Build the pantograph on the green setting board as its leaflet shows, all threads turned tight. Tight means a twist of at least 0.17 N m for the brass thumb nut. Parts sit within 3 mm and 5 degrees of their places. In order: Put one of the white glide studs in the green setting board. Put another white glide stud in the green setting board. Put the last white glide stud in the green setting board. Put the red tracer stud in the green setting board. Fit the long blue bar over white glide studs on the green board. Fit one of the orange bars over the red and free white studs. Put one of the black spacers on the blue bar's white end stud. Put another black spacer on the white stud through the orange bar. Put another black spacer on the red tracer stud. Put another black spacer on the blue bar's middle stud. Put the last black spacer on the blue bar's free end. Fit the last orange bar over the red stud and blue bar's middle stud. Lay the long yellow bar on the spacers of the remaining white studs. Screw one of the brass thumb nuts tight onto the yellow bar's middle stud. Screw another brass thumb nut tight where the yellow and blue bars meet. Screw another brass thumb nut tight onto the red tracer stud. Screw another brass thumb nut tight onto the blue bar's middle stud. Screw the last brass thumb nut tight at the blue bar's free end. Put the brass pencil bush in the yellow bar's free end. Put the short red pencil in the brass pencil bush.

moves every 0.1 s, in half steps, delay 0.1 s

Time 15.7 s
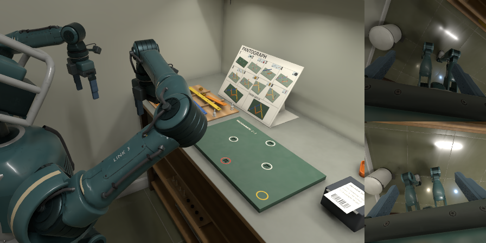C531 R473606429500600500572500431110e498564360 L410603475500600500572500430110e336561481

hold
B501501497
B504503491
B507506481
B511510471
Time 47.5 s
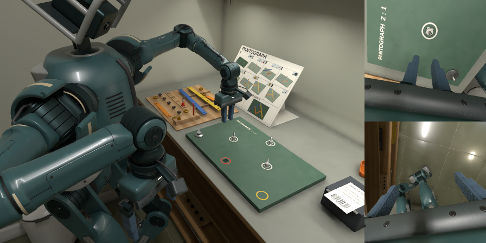C531 R483612344500600501443500418110e422566300 L542644494500600500418500443024e499569548

L429482606500458500500
L429490608500456500500
L429494608502454502500
L429498608502454502500
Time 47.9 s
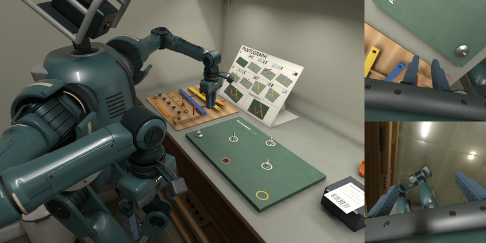C531 R483612344500600501443500418110e422566300 L527640517501600500441500419024e472575563

L431502607502456500500e373542511
L430506611502456500500e373544498
L430508609500456502500e384536488
L430510609500456502500e398526480
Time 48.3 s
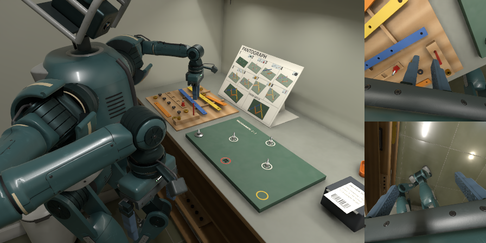C531 R483612344500600501443500418110e422566300 L511640541501600501471501404024e443584566

L433516603502460500500e411520476
L446528585502468500500
L462540561502476500500
L481544531502488500500
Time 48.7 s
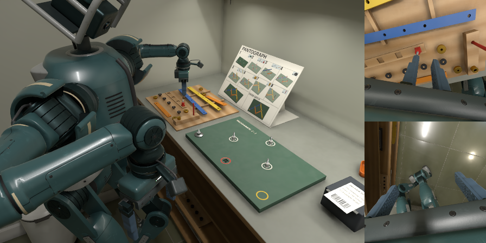C531 R483612344500600501443500418110e422566300 L498645561500600501498501400024e424589561

L494538511
L500522500
hold
L500500500500500500500
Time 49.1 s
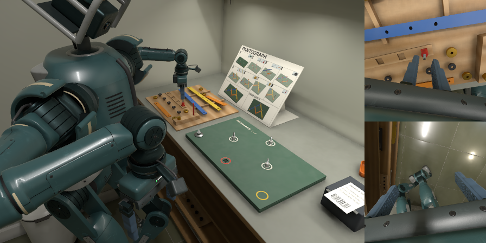C531 R483612344500600501443500418110e422566300 L496652564500600502502502400024e422589561

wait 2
L502504502
L504512503e504506501
L502524502e504512499
L500534500
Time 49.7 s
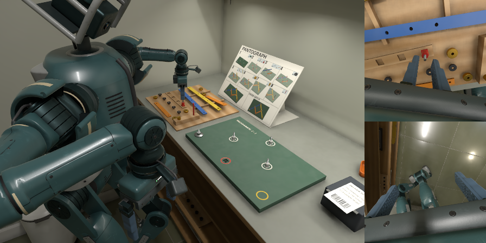C531 R483612344500600501443500418110e422566300 L497653564500600502502502400024e422589561

L500534500
L500530500
L500522500
L500514500
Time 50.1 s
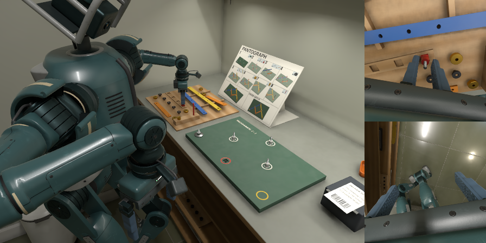C531 R483612344500600501443500418110e422565300 L497660564500600502502502400024e423590561

hold
hold
hold
L500500500500500500475
hold
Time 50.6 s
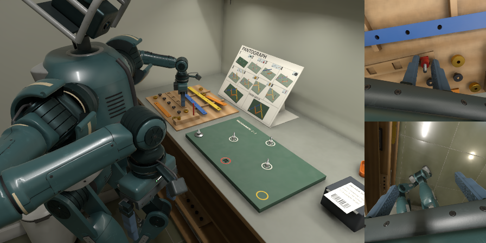C531 R483612344500600501443500418110e422566300 L497662564500600502502502400024e423590561

hold
hold
hold
hold
L500486500
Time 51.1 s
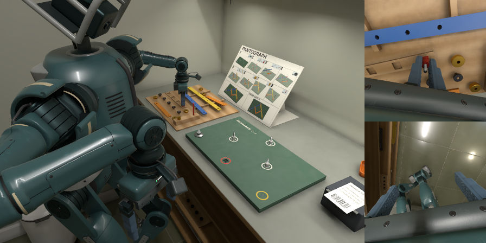C531 R483612344500600501443500418110e422566300 L497662564500600502502502400014e423590561

L500462500
L497442481500506500500e490498496
L494430450500516500500e486496496
L493434418500526500500e494492499
